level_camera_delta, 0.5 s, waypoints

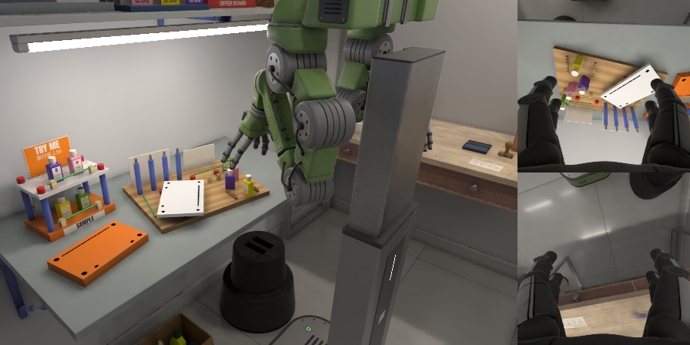R 643 554 1458, 0 100 -1, -60 1 80, 126, tips 18 -74 147, 18 74 147, -18 74 147, -18 -74 147. L -33 463 1077, -27 94 21, -63 0 -77, 126, tips 18 74 147, 18 -74 147, -18 -74 147, -18 74 147. Base. Camera 677, 1 44 90, 100 -2 0

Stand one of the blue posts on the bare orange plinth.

R500498495501500500500m500500500r500500500 L500499495500500500500 B518480498
